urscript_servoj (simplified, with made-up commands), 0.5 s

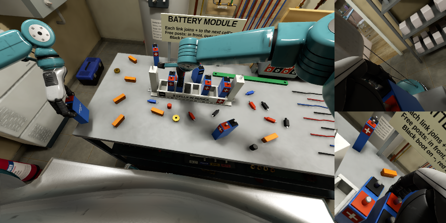R joints 99 6 -114 82 59 -62 92, 558 7 105, -2 2 -100, 100 -3 -2, 56, tips 16 10 124, 24 82 125, 6 82 125. L joints 67 70 -67 98 109 -112 -126, 332 391 140, 0 0 -100, 93 37 0, 56, tips 15 -11 125, 24 -82 126, 6 -82 126. Torso joints 359. Base. Camera 118 10 539, 51 7 -86, 14 -99 0
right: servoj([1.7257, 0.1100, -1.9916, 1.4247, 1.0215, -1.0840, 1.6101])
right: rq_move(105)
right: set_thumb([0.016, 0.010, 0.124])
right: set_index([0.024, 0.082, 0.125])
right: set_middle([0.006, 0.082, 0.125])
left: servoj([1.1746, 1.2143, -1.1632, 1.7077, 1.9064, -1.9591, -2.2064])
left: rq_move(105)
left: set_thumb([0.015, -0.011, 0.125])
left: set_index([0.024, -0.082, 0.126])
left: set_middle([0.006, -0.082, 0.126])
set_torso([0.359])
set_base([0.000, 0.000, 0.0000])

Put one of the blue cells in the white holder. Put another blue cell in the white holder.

right: servoj([1.7434, 0.1166, -1.9903, 1.4400, 1.0377, -1.0904, 1.6078])
right: rq_move(93)
right: set_thumb([0.016, 0.008, 0.124])
right: set_index([0.024, 0.084, 0.126])
right: set_middle([0.006, 0.084, 0.125])
left: servoj([1.2586, 1.1367, -1.1507, 1.7090, 2.0446, -1.7635, -1.6996])
left: rq_move(144)
left: set_thumb([0.017, -0.035, 0.121])
left: set_index([0.024, -0.070, 0.125])
left: set_middle([0.006, -0.070, 0.123])
